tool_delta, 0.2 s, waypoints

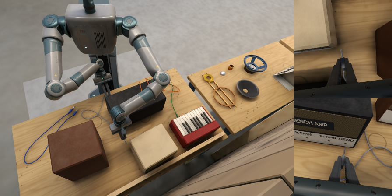R -214 1115 718, 28 82 -50, -88 0 -48, 13. L -74 1093 386, 9 98 -16, -87 0 -50, 13. Base. Camera 1168, 6 84 54, 100 -8 0

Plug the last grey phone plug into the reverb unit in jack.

R500500500500500500487 L500465501500500500488 B500500500
